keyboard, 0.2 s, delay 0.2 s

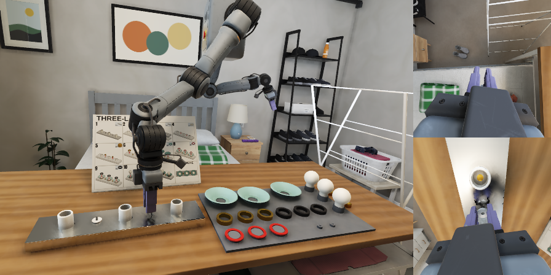R -140 383 617, 0 100 0, -43 0 90, 24. L 471 176 1588, 46 87 17, 5 17 -98, 14. Base. Camera 446, 2 26 97, 100 -8 0

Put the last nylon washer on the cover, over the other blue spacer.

R> f6 x4
